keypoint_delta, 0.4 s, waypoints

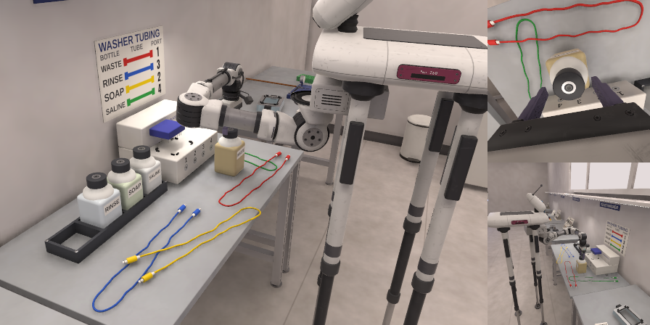R -27 630 1554, 0 100 0, -41 0 -91, 84. Base. Camera 823, 2 45 89, 100 -4 0

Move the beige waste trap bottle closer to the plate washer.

R500519500500499500500499500 B500500500
